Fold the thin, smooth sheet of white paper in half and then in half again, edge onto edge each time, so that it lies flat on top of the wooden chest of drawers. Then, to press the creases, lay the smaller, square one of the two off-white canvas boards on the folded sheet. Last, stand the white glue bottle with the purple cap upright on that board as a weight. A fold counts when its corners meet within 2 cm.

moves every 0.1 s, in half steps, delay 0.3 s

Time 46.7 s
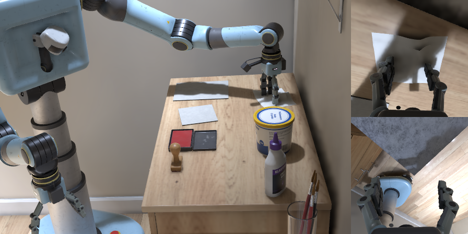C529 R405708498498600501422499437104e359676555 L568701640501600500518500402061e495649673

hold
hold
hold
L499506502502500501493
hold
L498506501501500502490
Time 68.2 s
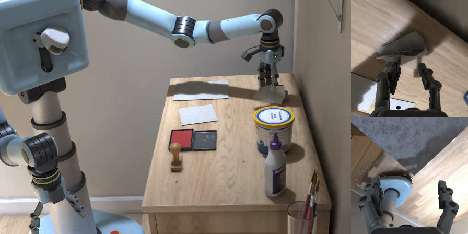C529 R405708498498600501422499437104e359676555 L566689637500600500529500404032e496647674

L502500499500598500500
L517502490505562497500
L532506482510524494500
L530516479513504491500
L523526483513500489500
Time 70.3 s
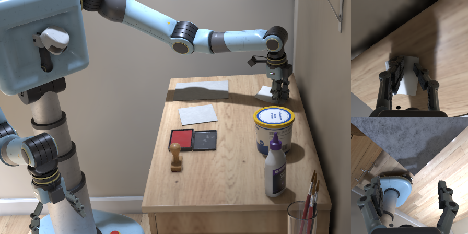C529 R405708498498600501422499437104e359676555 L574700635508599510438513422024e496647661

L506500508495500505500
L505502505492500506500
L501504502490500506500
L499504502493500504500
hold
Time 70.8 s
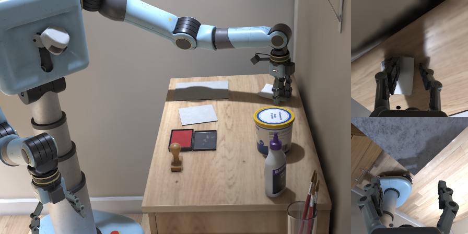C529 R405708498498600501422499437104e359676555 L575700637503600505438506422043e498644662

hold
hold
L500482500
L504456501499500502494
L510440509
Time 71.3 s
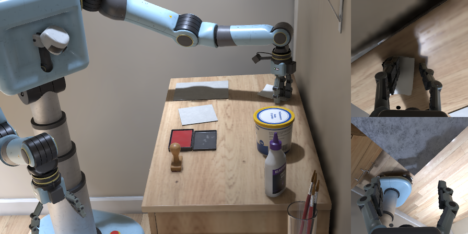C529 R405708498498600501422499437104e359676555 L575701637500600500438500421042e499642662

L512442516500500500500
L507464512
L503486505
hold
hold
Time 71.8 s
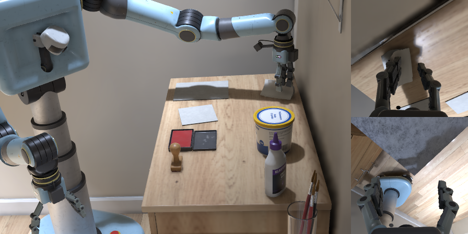C529 R405708498498600501422499437104e359676555 L577689639500600500438500421036e501638663

hold
hold
L500492500501490498500
L502484499502482494500
L508484502503482488500
L511494507506486487500
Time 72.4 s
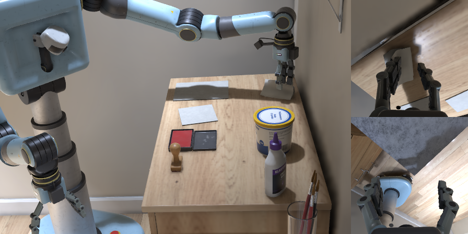C529 R405708498498600501422499437104e359676555 L578689639500600500439500421037e502637663

L509512506505492491500
L503528503
L500536500
L498536499498500501500
L495536497497500503500
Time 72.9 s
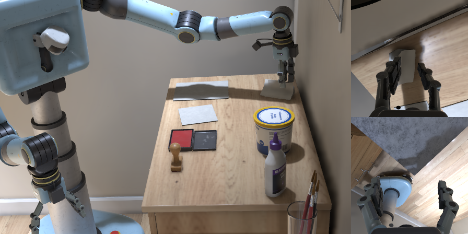C529 R405708498498600501422499437104e359676555 L580688640508600503449507414037e500640665

L496534493498500506500
L494532490497500510500
L494528490495500511500
L495518495
L497508497499500504500
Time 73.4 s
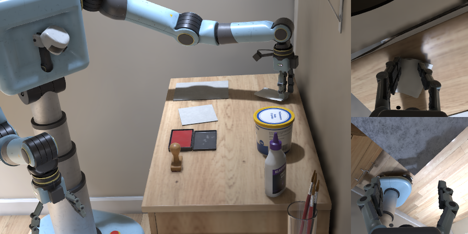C529 R405708498498600501422499437104e359676555 L579698639505600502449504414037e500641662

hold
hold
L498506499500500500500
hold
L498502499
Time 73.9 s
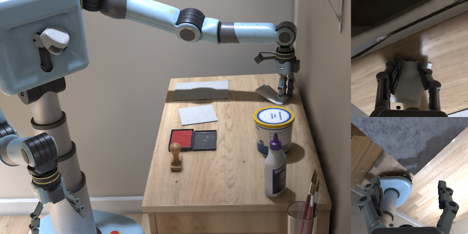C529 R405708498498600501422499437104e359676555 L578700638500600500449500414037e502636658

L497488497
L496468493
L492452485
L485446479
L483446472
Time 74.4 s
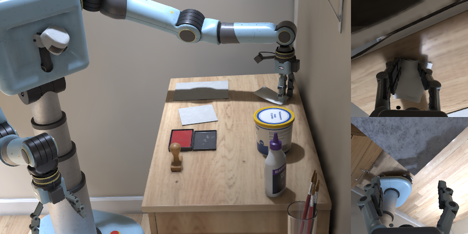C529 R405708498498600501422499437104e359676555 L578699637500600500449500414036e501637658

L483450471
L487468480
hold
hold
hold
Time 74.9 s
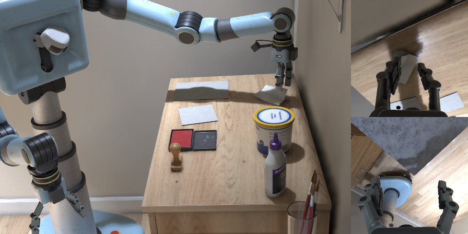C529 R405708498498600501422499437104e359676555 L575686631500600500449500414037e501639660

L498498499
R498492499e498492499 L498490499e500492500
R500480500e498480499 L500480500e500480500
R500466500e500466500 L500466500e499464498
R500456500e500458500 L500456500e499456498
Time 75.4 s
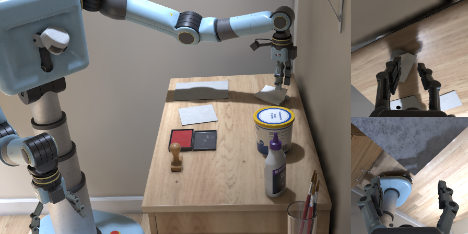C529 R405708498498600501422499437104e359676555 L574685631500600500449500414037e501639659

R500446500e501454498 L500446500e500452500
R500448500e501456498 L499448502e500454500
R499456502e498458499 L499456502e498456499
R498462501e498458501 L498460499e498458499
R500460500e498458501 L499458498e499456498
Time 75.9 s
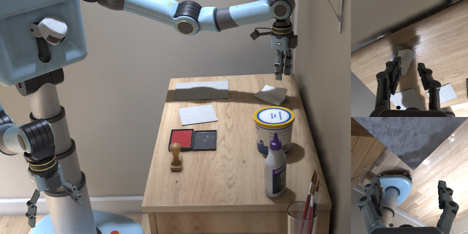C529 R405697497498600501422499437104e359667555 L574674631500600500449500414037e501630659

R500460500e498458499 L500460500e498456499
R500460500e498458501 L499460502e498458499
R499458502e498458501 L499458502e498458499
R498460501e498458501 L500460500e498458499
R498460499e498458501 L498460499e499458498
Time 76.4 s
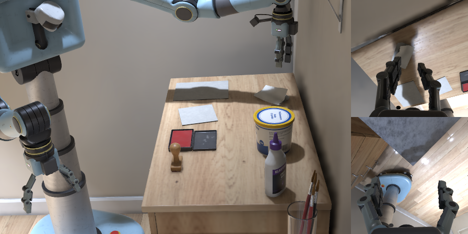C529 R405686498498600501422499437104e359656555 L574664631500600500449500414037e500618658

R500462500e498458499 L498460499e498458499
R500458500e498458499 L499458502e498456499
R499458502e498458499 L499458502e500456500
R500460500e498458501 L500460500e498456499
R500470500e497460503 L500468500e499458498
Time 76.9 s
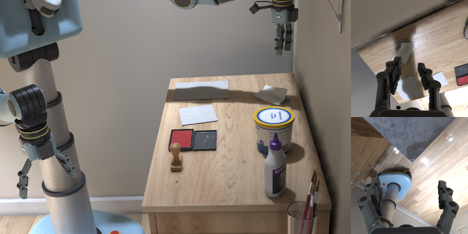C529 R405676498498600501422499437104e359644555 L574653631500600500449500414036e500607658

R498480499e497470503 L500480500e498470499
R498492501
hold
hold
hold
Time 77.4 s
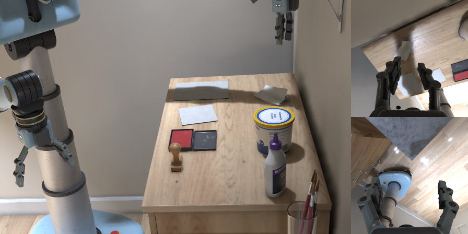C529 R405668497498600501422499437104e359634555 L574645631500600500449500414036e500596658

hold
L474514497490486497497
L450530495482474497500
L435538495478470498500
L436534493476468498500
L434536490476468498500
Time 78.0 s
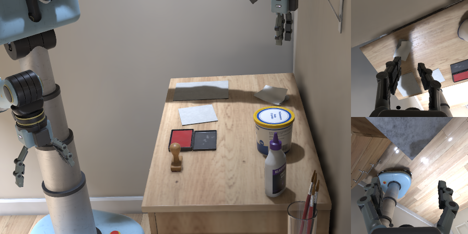C529 R405668497498600501422499437104e358634556 L573646630501600498452498412035e499599661

L434536490476468498497
L434534490476470498500
L436534491473470499500
L436534491473468499500
L436536493475468500497
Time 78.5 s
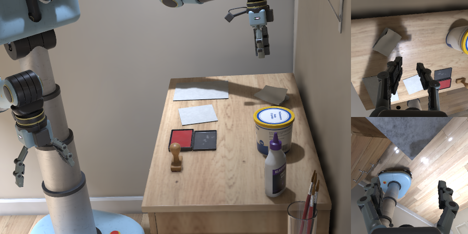C529 R405668498498600501422499437104e358634555 L557656628508597479478481404030e489613687

L436536493476468498500
L436534491476468498500
L436534491476470498500
L436534491476470498497
L438534492476470498500
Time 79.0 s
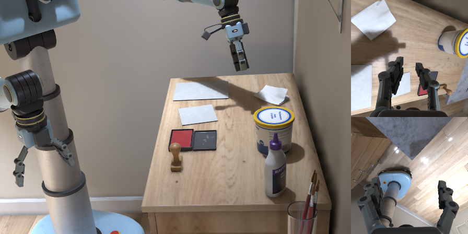C529 R405668498498600501422499437104e358634555 L540666626519591462504461408028e479611710

L438534493476470498500
L438534493476468498500
L438532493476468498497
L440532492476470496500
L439532494478470496500
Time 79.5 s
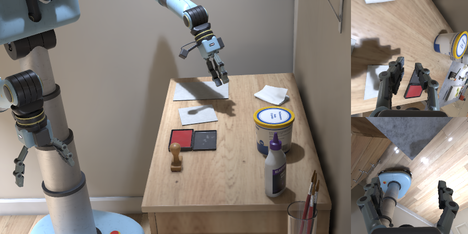C529 R405668498498600501422499437104e358634555 L524675623534580451527442423025e467614720

L439534494478468498500
L443530495478470496500
L464520496486482496500
hold
hold
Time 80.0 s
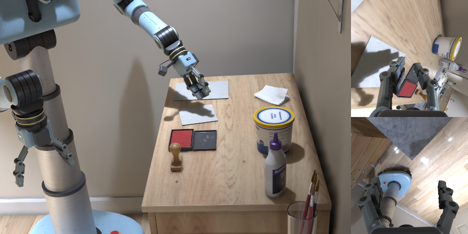C529 R405668498498600501422499437104e358634556 L508684621551568447544427448022e441629720

R502500501
hold
hold
L498530499
L497556497
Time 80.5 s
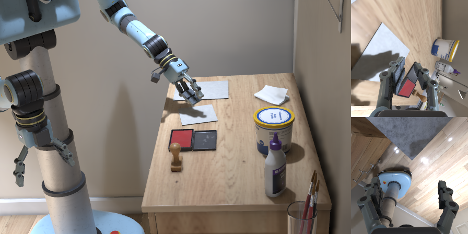C529 R405668498498600501422499437104e358634556 L503687621556564448546423456022e431633718

L497556497
L496540499
L498522501
L496506501
L476504506
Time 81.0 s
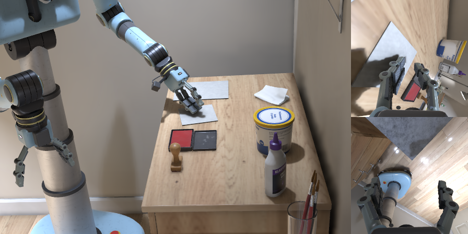C529 R405668498498600501422499437104e358634556 L503695620556564448546423456022e427636714

L455502506
L442500507
L440500507
L442502507
L442502507
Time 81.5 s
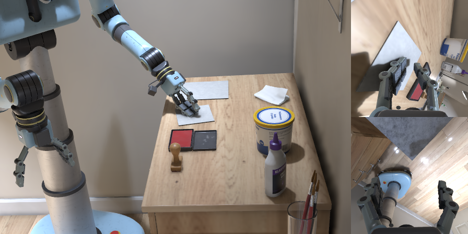C529 R405668498498600501422499437104e358634556 L498698621556564447546423456020e422636713

L442502507
L442498507499500502500
L449476503497504503500
L457456499493510502500
L445464496485518500500
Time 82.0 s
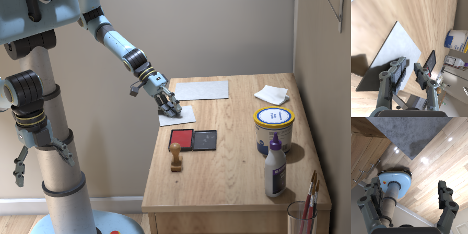C529 R405668498498600501422499437104e358634556 L483698622556564447546423456020e407635713

L427486501480522499500
L426494519475514491500
L435490540471504484500
L448488561475494479500
L464490573480488474506
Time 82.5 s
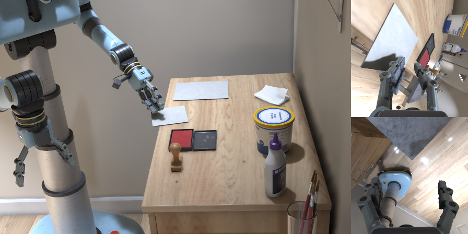C529 R405668498498600501422499437104e358634555 L468692622550559436542419458021e396628719

L481500580488482474500
L490516576494480478516
L497550551497484487500
L499576518500492494500
L500558500
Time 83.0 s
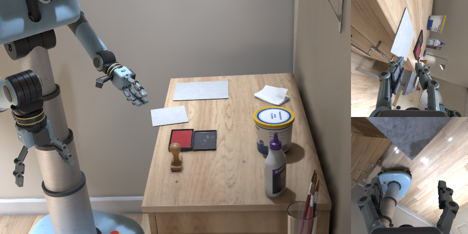C529 R405668498498600501422499437104e358634556 L456690637562535430527407476028e383617724

hold
hold
L499500502
L502500499
L513500489
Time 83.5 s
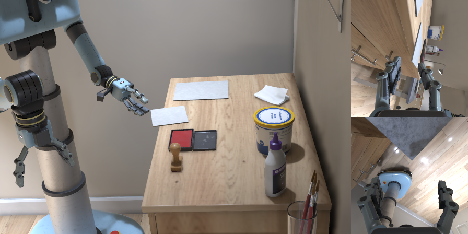C529 R405668498498600501422499437104e358634556 L456702643570530435522405479038e384622719

L525498478
L531498471
L531500471
L531500471
L528500472
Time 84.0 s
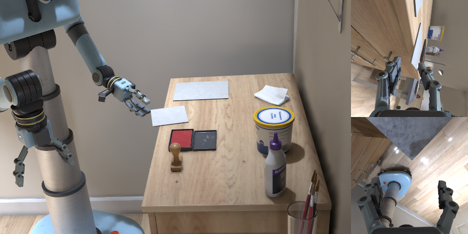C529 R405668498498600501422499437104e358634556 L458702641570530435522405479038e385623718

L517498482
hold
hold
L499500502500500500462
hold
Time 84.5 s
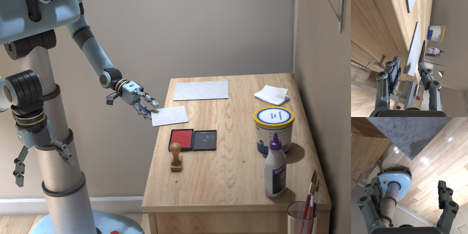C529 R405668498498600501422499437104e358634556 L465702634570530435522405479038e389628715

hold
hold
hold
hold
hold
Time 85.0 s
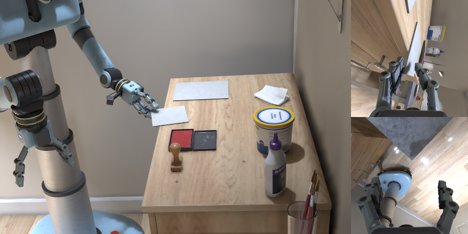C529 R405668498498600501422499437104e358634556 L465702634570531435522405479017e390628715

hold
L500498500
L505478495
L511454491
L512440487
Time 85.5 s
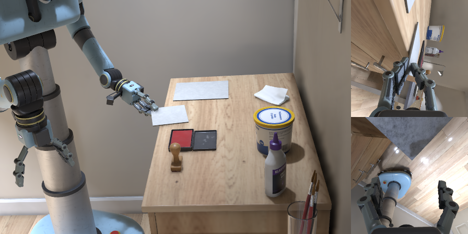C529 R405668498498600501422499437104e358634556 L465701634570529435521404480004e390628715

L511442489
L508462492
hold
hold
hold
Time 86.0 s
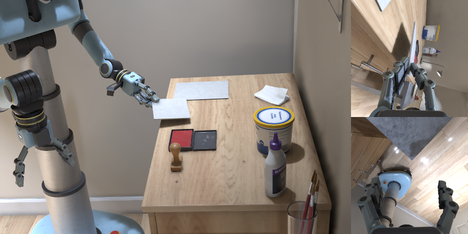C529 R405668498498600501422499437104e358634556 L468691632569531435523405479004e388624719

L535470487490492491500
L570442471480484482500
L587430468477478477500
L586432472477474477500
L584434479479472480500
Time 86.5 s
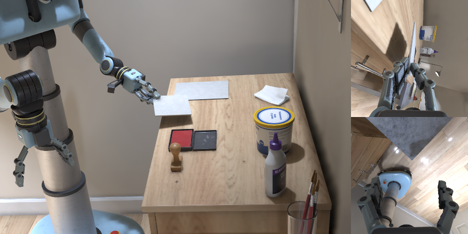C529 R405668498498600501422499437104e358634556 L470687631571527436521404482004e389625719

L585438484479470480500
L586446490480468482500
L586454496483466487500
L583464500484464491500
L580472503485462494500
